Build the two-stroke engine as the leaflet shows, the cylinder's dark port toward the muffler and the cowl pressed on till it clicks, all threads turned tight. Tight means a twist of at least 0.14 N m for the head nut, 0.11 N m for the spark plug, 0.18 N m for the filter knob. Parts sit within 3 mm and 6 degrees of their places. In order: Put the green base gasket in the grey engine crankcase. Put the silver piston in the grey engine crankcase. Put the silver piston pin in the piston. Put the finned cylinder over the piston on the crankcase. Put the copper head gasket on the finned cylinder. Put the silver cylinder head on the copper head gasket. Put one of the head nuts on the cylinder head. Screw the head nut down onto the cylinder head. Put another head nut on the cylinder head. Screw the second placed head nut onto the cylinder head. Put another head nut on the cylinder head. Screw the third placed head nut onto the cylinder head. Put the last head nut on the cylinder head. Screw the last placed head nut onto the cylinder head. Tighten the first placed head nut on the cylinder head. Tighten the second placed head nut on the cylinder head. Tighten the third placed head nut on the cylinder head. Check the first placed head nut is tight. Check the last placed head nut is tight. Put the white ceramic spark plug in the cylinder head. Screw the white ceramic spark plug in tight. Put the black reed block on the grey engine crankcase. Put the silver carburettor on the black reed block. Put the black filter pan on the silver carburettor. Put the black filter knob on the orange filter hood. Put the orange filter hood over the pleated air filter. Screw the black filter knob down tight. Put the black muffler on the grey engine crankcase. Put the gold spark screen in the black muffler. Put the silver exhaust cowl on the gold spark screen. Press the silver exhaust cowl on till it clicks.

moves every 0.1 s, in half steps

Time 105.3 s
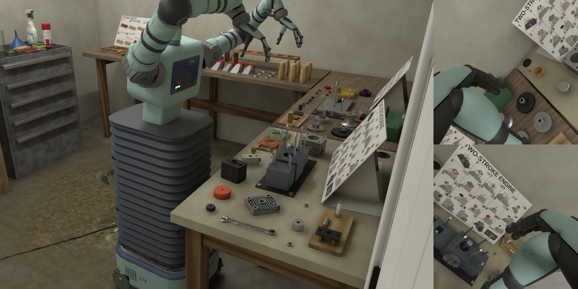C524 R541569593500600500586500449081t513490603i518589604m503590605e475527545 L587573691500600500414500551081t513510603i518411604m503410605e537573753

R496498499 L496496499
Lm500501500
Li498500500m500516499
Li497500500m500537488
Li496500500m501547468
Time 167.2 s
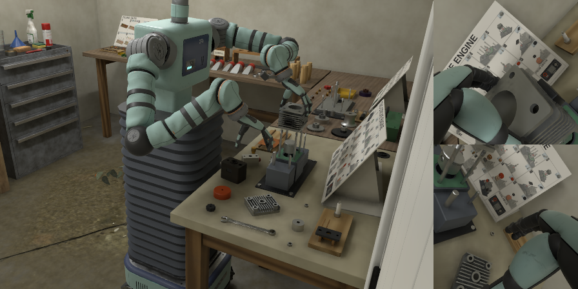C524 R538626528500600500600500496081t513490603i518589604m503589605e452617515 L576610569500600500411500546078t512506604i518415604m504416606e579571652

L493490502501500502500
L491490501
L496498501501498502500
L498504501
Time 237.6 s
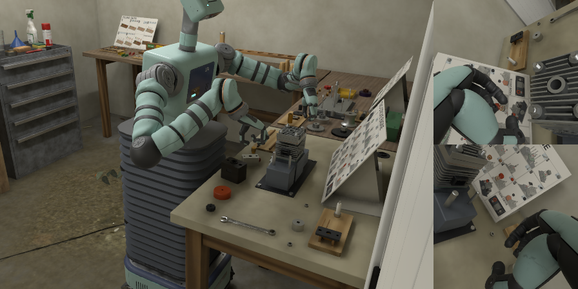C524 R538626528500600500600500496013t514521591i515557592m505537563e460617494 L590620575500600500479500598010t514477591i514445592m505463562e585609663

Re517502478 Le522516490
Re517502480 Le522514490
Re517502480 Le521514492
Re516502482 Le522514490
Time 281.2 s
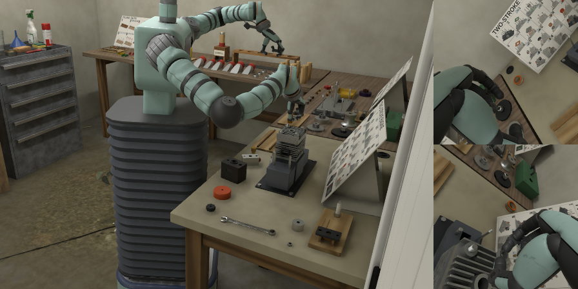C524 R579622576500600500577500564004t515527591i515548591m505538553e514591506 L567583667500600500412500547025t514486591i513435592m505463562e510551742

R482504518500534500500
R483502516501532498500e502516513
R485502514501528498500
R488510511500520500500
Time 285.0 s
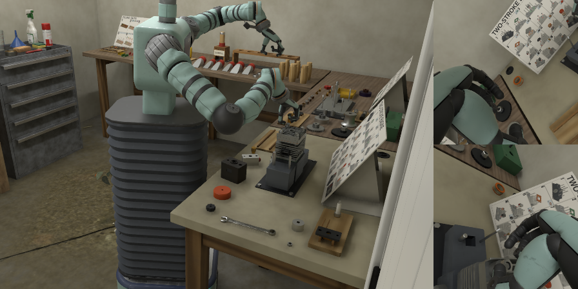C524 R574627583500600500592500538012t513522591i514556592m505536562e515597511 L566582666500600500412500547025t514486591i513435592m505463562e510551741

R477498478t502502499
R502498471
R507498464t499500501
R507498462
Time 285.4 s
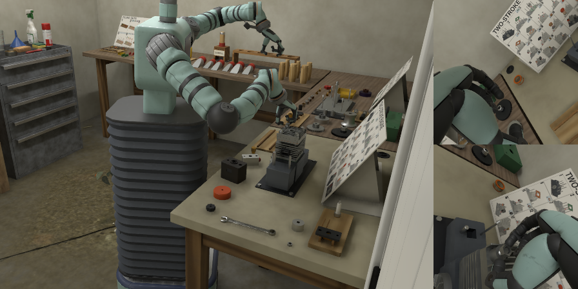C524 R572627578500600500592500538012t515524590i514559592m505536562e512596507 L567583667500600499412500547025t514486591i513435592m505463562e510551742

R524498484t499499500i500496499
R538498512
R522498525
R495496530
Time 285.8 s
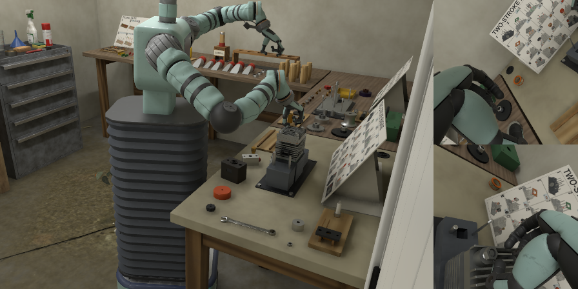C524 R578628578500600500592500538011t514523590i514556592m505536562e515595509 L567582666500600500412500547025t514486591i513435592m505463562e510551741

R487496536
R484496539
R466498521t509502500
R452498500t514503499
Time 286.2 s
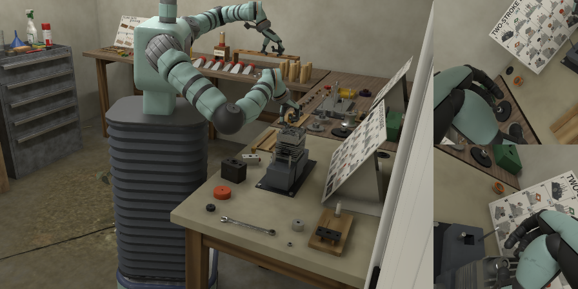C524 R574628582500600500592500538012t510522591i514556592m505536562e515596511 L567582665500600500412500547025t514486591i513435592m505463562e510551741

R474498484t507502499
R501498475t501500500
R509498465t498500500
R510498459
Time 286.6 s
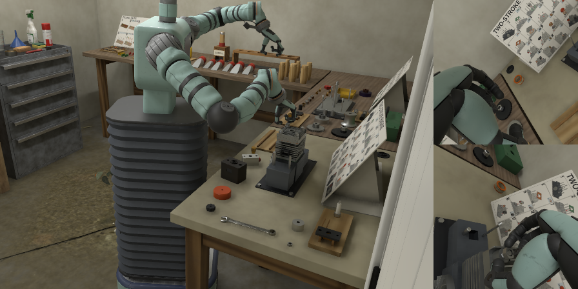C524 R572627579500600500592500539012t516523590i515559593m505536562e512595507 L567583668500600499412500547025t514486591i513435592m505463562e510551742

R526500477
R540500506i500497499
R520496525i500499500
R492496533
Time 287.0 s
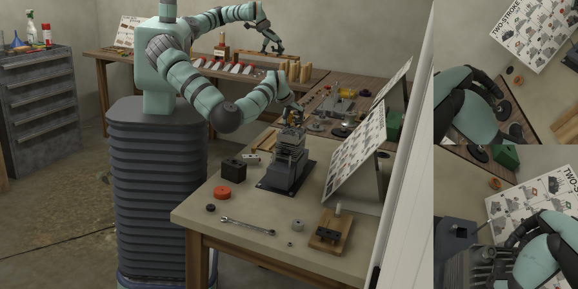C524 R578628578500600500592500538010t514523590i514555591m505536562e515595509 L567582666500600500412500547025t514486591i513435592m505463562e510551741

R486496538
R486496540
R466498521
R451500502t514501500
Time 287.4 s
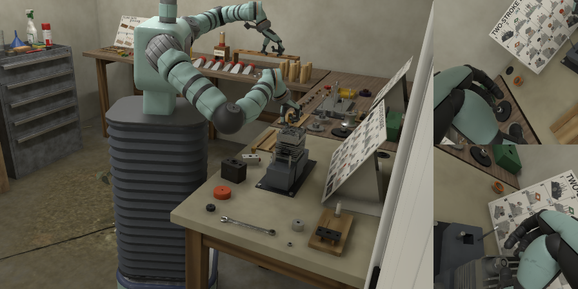C524 R574628582500600500592500538011t509523591i514555592m505536562e515596511 L567582665500600500412500547025t514486591i513435592m505463562e510551741

R473498486
R501496475t502500500
R509498465t499500500
R513500458i499501500
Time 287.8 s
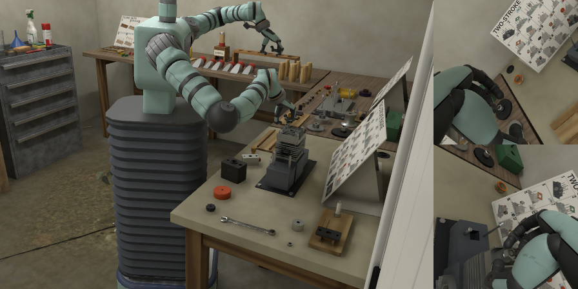C524 R571627581500600500592500539010t516523591i516556592m505536562e512595507 L566583668500600499412500547025t514486591i513435592m505463562e510551742

R533500468
R545502491
R523498515
R493496531
